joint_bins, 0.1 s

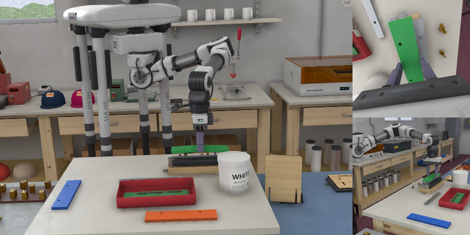R joints -48 109 98 101 72 79 -112, 747 -25 930, -1 -1 -100, -88 47 0, 47. Torso joints 622. Camera 1985 -743 1422, -86 44 -26, 46 89 -4

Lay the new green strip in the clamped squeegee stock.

125 129 128 132 128 127 127 101 128
